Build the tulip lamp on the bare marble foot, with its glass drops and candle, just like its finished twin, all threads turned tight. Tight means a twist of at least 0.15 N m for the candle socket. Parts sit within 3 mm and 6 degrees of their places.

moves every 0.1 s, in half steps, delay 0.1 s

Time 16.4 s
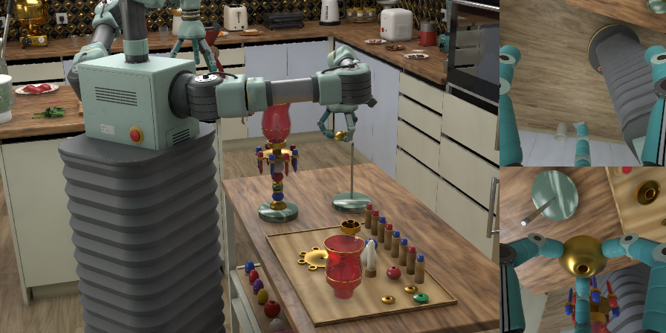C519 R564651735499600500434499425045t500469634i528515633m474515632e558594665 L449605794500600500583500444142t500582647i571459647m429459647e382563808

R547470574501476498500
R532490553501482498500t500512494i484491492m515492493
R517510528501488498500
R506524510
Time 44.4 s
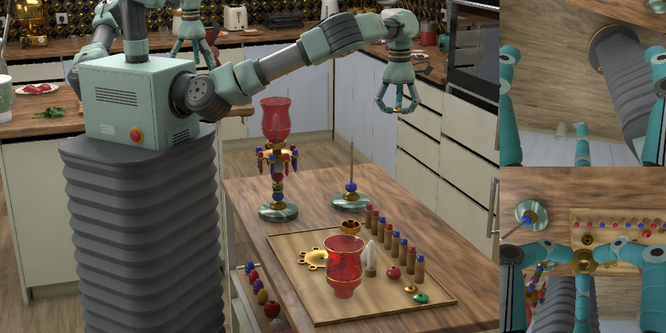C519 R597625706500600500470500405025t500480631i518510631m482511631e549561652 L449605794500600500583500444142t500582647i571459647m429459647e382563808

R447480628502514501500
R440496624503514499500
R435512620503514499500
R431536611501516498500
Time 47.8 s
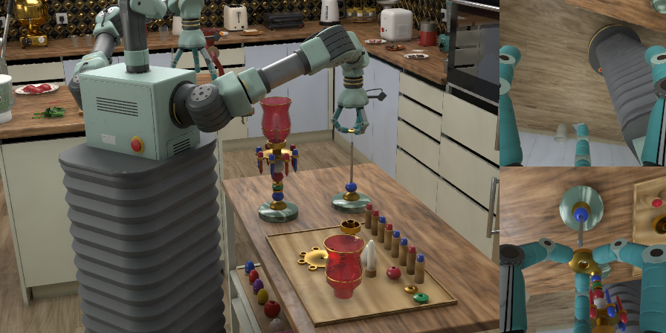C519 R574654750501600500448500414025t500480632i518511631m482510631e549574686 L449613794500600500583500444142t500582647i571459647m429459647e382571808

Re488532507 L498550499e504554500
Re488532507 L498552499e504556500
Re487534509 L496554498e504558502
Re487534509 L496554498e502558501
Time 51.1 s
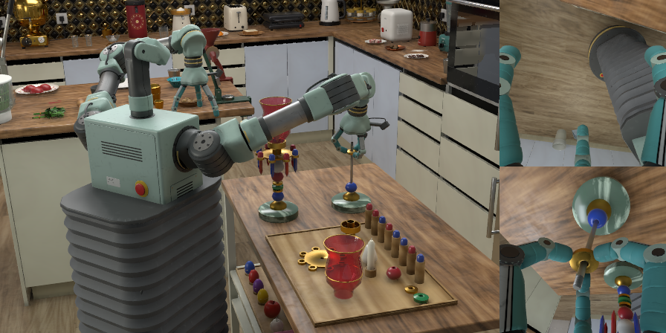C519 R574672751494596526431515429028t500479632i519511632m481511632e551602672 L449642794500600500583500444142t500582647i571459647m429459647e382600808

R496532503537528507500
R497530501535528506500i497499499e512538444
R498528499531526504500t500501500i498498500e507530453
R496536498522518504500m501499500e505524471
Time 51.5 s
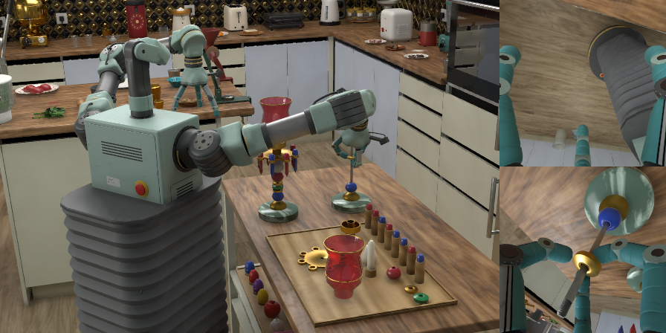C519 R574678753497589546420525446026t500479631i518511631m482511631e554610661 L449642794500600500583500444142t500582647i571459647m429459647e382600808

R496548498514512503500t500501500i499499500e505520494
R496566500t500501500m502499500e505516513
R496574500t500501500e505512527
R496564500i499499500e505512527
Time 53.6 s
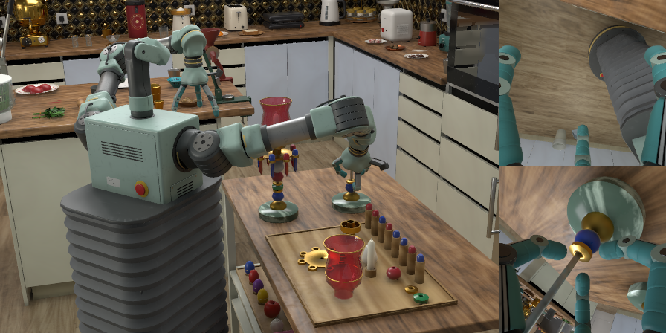C519 R574691746499584554416528454041t500472632i525514632m475514632e555613654 L449642794500600500583500444142t500582647i571459647m429459647e382600808

R497476474
R497486488
hold
hold
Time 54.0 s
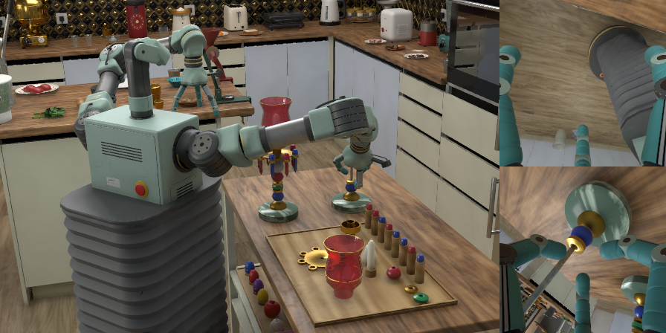C519 R574688742499584554416528454041t500472632i525515632m475514632e553612648 L449642794500600500583500444142t500582647i571459647m429459647e382600808

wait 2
R496490498e502496505 L496490498e504494500
R496478500e502484505 L496478498e504482500
R496462500e502468505 L498462499e504466500
R496446500e502454505 L496448498e504452500
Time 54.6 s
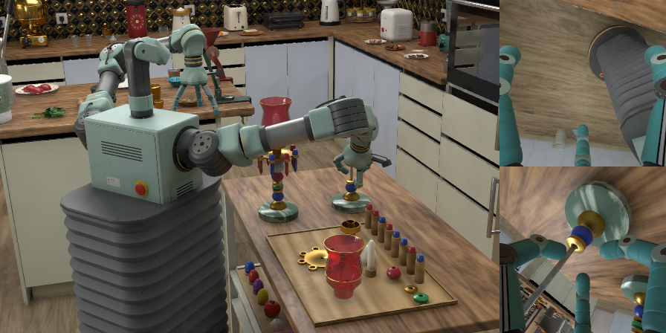C519 R575687742499584554416528454041t500472632i525515632m475514632e553611647 L449641794500600500583500444142t500582647i571459647m429459647e382599808

R496434498e500442504 L496436498e504442497
R498430499e500442504 L496434498e504440497
R496436498e499444506 L496438498e503444499
R498442499e501446507 L496444498e504448500
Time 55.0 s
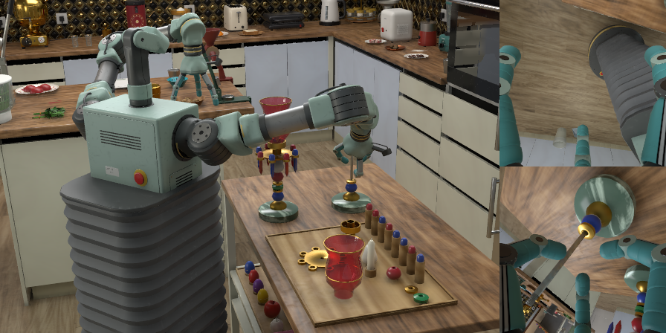C519 R574677742499584554416528454041t500472632i525515632m475514632e553602647 L449632794500600500583500444142t500582647i571459647m429459647e382590808

R496448498e501448507 L497450501e504450502
R497448501e503448508 L497450501e504450502
R496444500e501446507 L497446501e504448502
R496442500e501446507 L496444498e504448502
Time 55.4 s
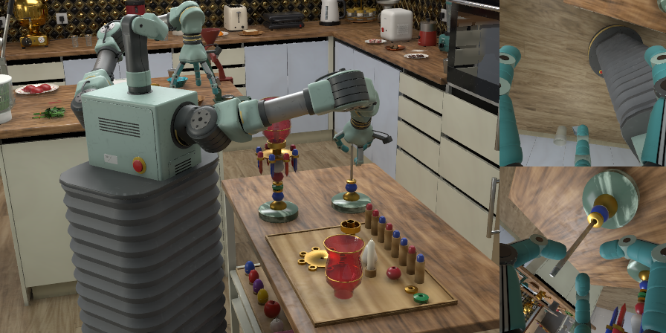C519 R575668742499584554416528454041t500472632i525515632m475514632e553593647 L449623794500600500583500444142t500582647i571459647m429459647e382581808

R496440498e502446505 L496442498e504446502
R496442498e502444505 L496442498e504446502
R496442498e501444507 L496442498e504446502
R496444498e501444507 L496446498e504448502
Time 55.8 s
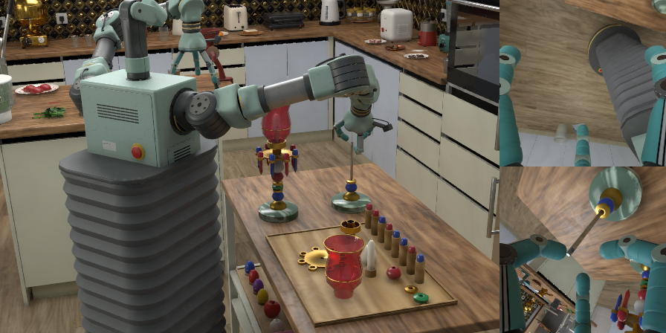C519 R575657742499584554416528454041t500472632i525515632m475514632e553581647 L449612794500600500583500444142t500582647i571459647m429459647e382569808

R496454498e503450508 L496456498e503454504
R496466498e505462509 L496470500e503466504
Re503480508 L496484500
hold
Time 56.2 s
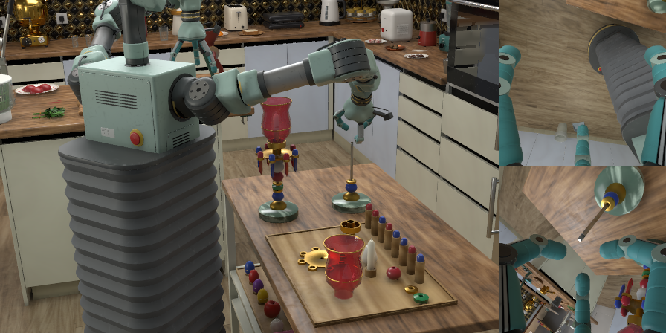C519 R575650742499584554416528454041t500472632i525515632m475514632e553575647 L449605794500600500583500444142t500582647i571459647m429459647e382563808

hold
hold
hold
hold
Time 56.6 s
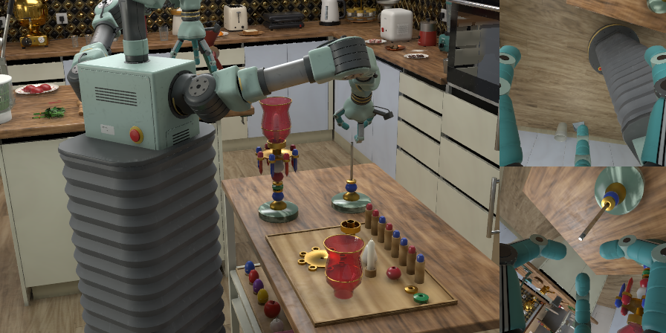C519 R575650742499584554416528454041t500472632i525515632m475514632e553574647 L449605794500600500583500444142t500582647i571459647m429459647e382563808

hold
R499496497
R503496493499500497500
R512496484
R522496473496502494500e497492496
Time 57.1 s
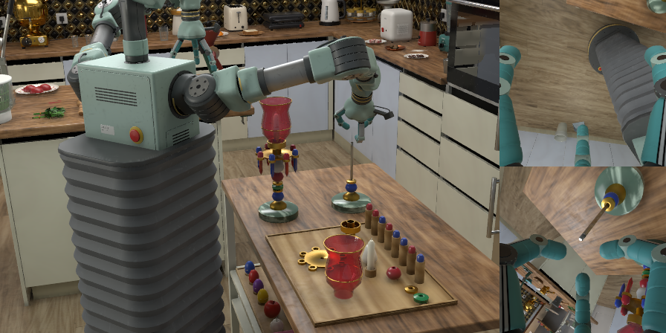C519 R575650741499585553416529454041t500472632i525515632m475514632e553574647 L449605794500600500583500444142t500582647i571459647m429459647e382563808

R532496462495502493500e495486493
R541494453494504490500e494484490
R548494443493504488500e493488483
R553494432491506487500e492488480
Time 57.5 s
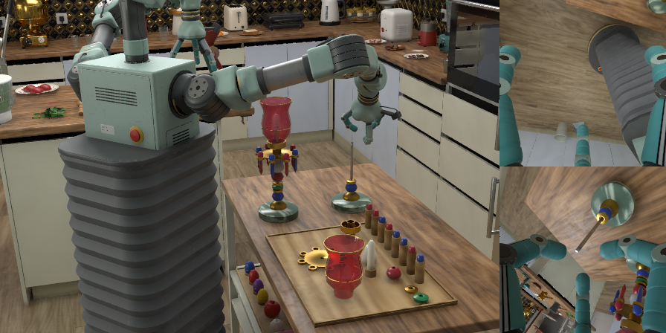C519 R581650735504586551417531454041t500472632i525515632m475514632e553573645 L449605794500600500583500444142t500582647i571459647m429459647e382563808

R558496421488506488500e489486477
R563496411486506487500e488488474
R567496399485506486500e488490470
R566496387485506486500e485488466
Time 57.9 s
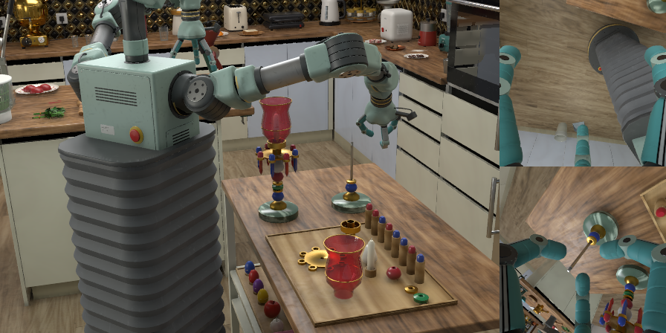C519 R592650721512588545418534455041t500472632i525515632m475514632e551571640 L449605794500600500583500444142t500582647i571459647m429459647e382563808

R564498378484508488500e484490464
R561502370483508489500e483494461
R556504361482508491500e484500459
R550508355482508491500
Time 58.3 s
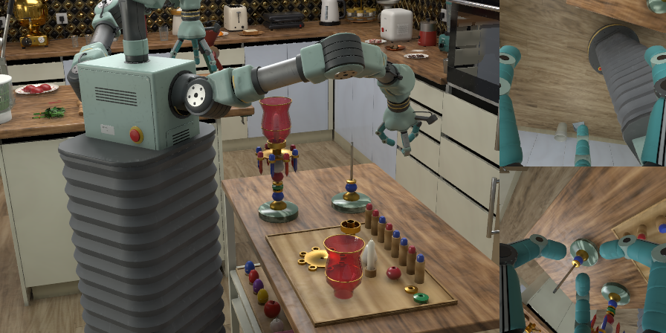C519 R605651698520591535418535455041t500472632i525515632m475514632e547570630 L449605794500600500583500444142t500582647i571459647m429459647e382563808

R542512349481508493500
R534518348480508495500
R527522344479506497500e483514458
R515528345479506501500e483520458
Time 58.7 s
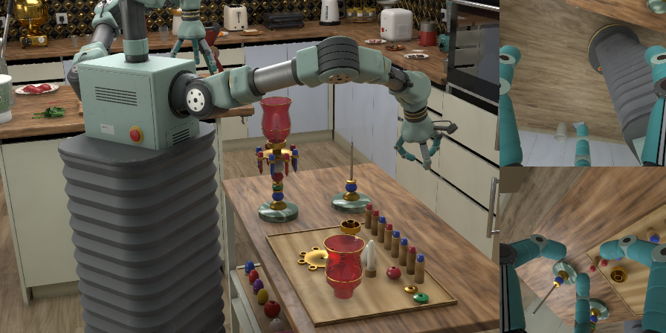C519 R612654675524593526417534455041t500472632i525515632m475514632e544570623 L449605794500600500583500444142t500582647i571459647m429459647e382563808

R505534347481504502500e483526456
R496540352482504505500e485526462
R488544359483502507500e485532462
R480548366482500509500e488536465
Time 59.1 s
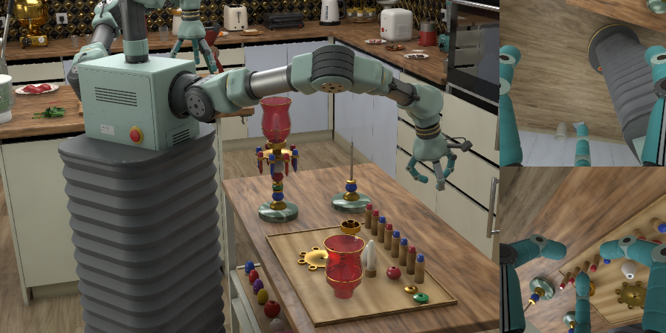C519 R614660649523596516416528454041t500472632i525515632m475514632e540574616 L449605794500600500583500444142t500582647i571459647m429459647e382563808

R474548374484498510500e489536468
R470550383486498511500e489534472
R467550395488496512500e492536476
R464552405487496514500e496542480
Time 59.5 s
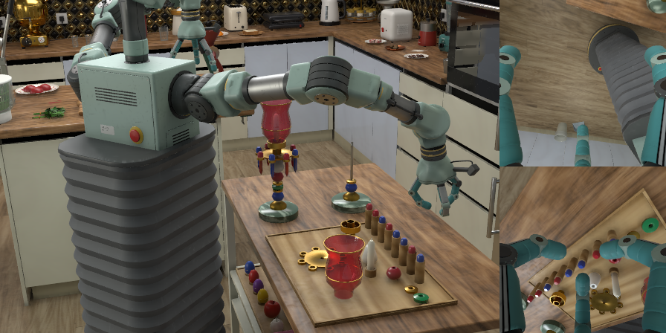C519 R610669628517598508415519451041t500472632i525515632m475514632e538579609 L449605794500600500583500444142t500582647i571459647m429459647e382563808

R462550413489494513500e494538481
R461548421489494513500e494536484
R462544431491494514500e494534488
R463540440491494514500e499532493
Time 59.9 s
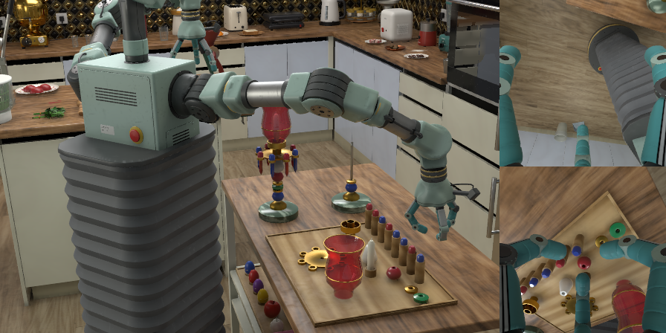C519 R603678613510600502416509447041t500472632i525515632m475514632e536585605 L449605794500600500583500444142t500582647i571459647m429459647e382563808

R465536448492492512500e501532494
R469532454493492510500e502528496
R472528462496492509500e502528496
R474524467496494509500e502520501
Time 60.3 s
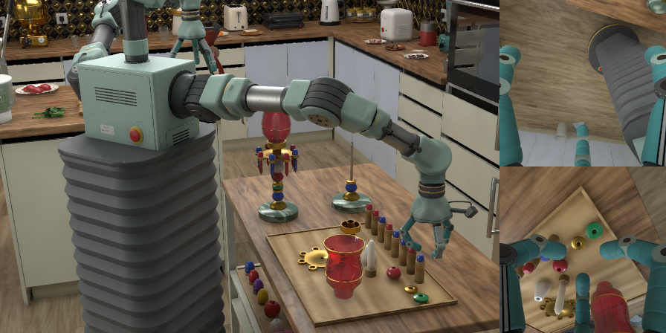C519 R598685604503600498418501443041t500472632i525515632m475514632e535589604 L449605794500600500583500444142t500582647i571459647m429459647e382563808

R477518473497496507500e501520498
R481514480497496505500
R485510484498496504500
R489506490
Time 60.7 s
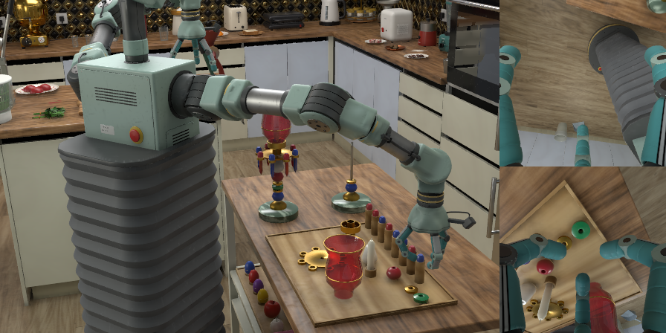C519 R594689599498600496419496441041t500472632i525515632m475514632e535593603 L449605794500600500583500444142t500582647i571459647m429459647e382563808

R492502494
R495498497499500502500
hold
hold
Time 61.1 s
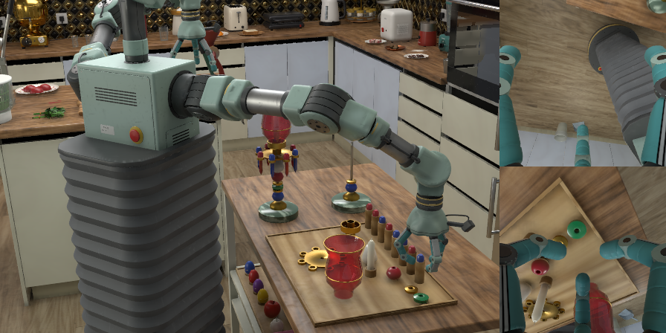C519 R594690598497600496420495440041t500472632i525515632m475514632e535593603 L449605794500600500583500444142t500582647i571459647m429459647e382563808

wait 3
R497496501
hold
R499496502
hold
hold
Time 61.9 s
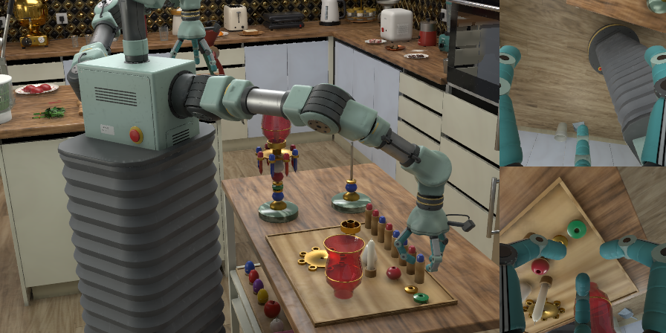C519 R594690599497600496420495440041t500472632i525515632m475514632e536593603 L449605794500600500583500444142t500582647i571459647m429459647e382563808

hold
R496482498t500499500m499501500
R496470498
R496474498
R496496500t500499501
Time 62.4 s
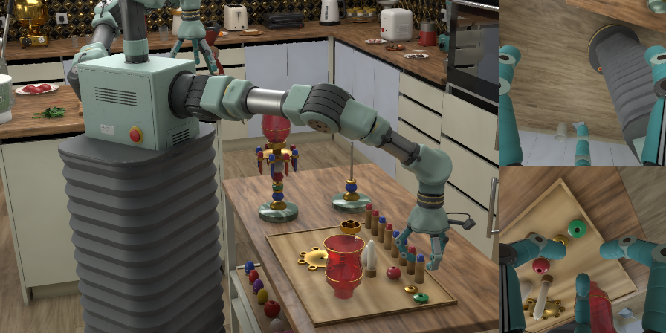C519 R594687599497600496420495440043t500471632i525515632m475515632e535591603 L449605794500600500583500444142t500582647i571459647m429459647e382563808

R496536500
R497572501
R498596499
R499600502
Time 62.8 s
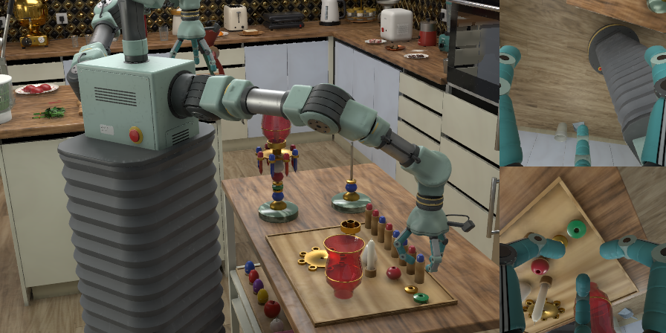C519 R594692599497600496420495440043t500470633i525515632m474515632e536594604 L449605794500600500583500444142t500582647i571459647m429459647e382563808

R498582499
R498556499499500497500
R496528498
hold
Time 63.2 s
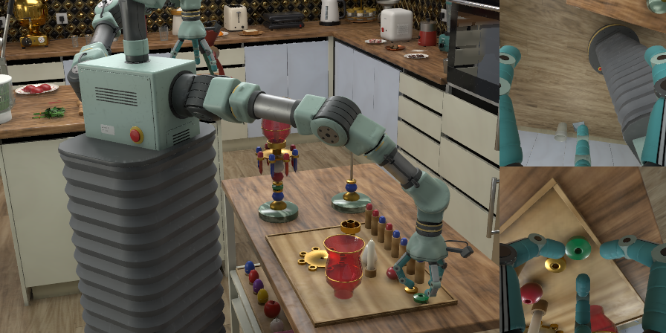C519 R594708599497600496420495440043t500470633i525515632m474515632e542604612 L449605794500600500583500444142t500582647i571459647m429459647e382563808

hold
hold
hold
R498512499
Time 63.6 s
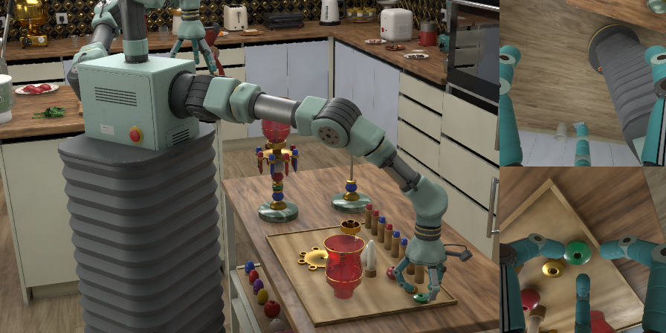C519 R594709599497600496420495440043t500470633i525515632m474515632e543604612 L449605794500600500583500444142t500582647i571459647m429459647e382563808

R496524500
R496532500
R496528500
R496516498
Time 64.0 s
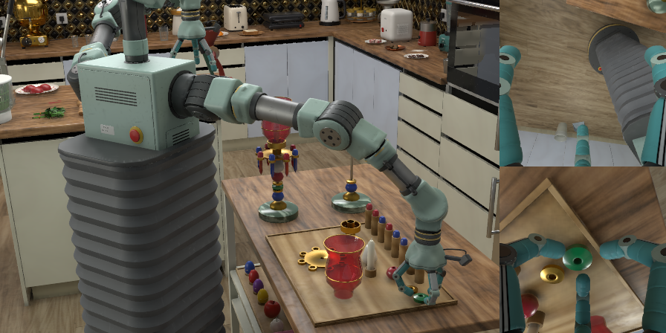C519 R594712599497600496420495440043t500470633i525515632m474515632e544606615 L449605794500600500583500444142t500582647i571459647m429459647e382563808

hold
hold
R496498500
hold
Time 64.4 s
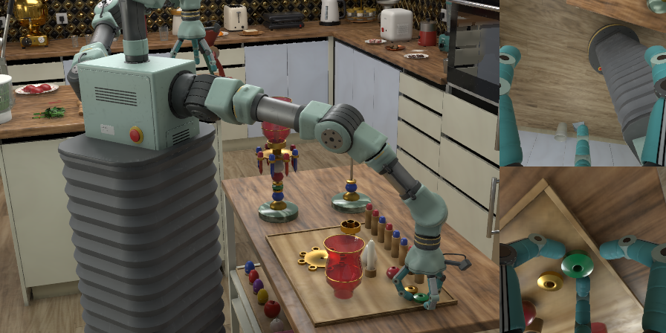C519 R594715598498600496420495440043t500470633i525515632m474515632e545608616 L449605794500600500583500444142t500582647i571459647m429459647e382563808

R497498501t500505500i496498500m503498500
Rt500513500i490494500m510494500
Ri490494500m510494500
Rt500498499i499499499m500499499
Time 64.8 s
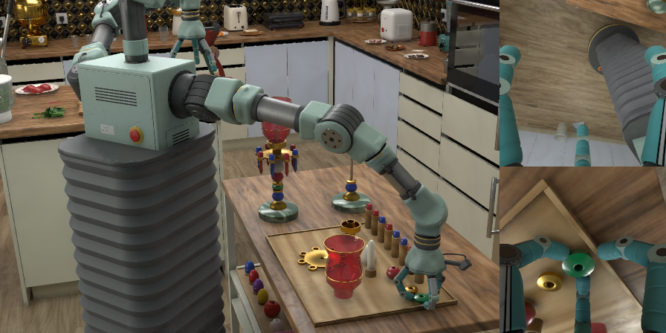C519 R594714598498600495420495440034t500477633i522513633m478514633e545608616 L449605794500600500583500444142t500582647i571459647m429459647e382563808

Rt500499497i496498496m503496496
Rt500501496i495498495m505495494
Rt500505497i492497496m506495496
Rt500506498i492496496
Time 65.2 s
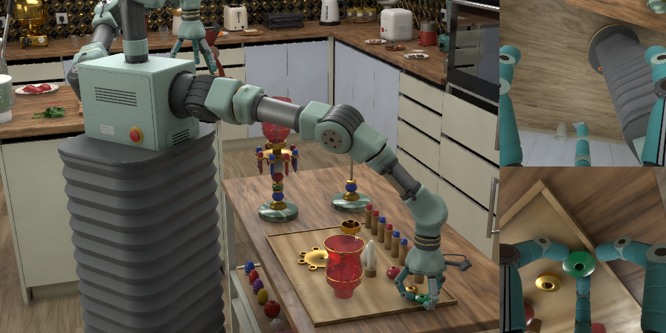C519 R594715598497600495420495440033t500475632i521512632m479513631e545609616 L449605794500600500583500444142t500582647i571459647m429459647e382563808

Rm506495497
Rt500506498i491495496m507495497
Ri490494495m507494497
Rt500507497i489494494m508493496
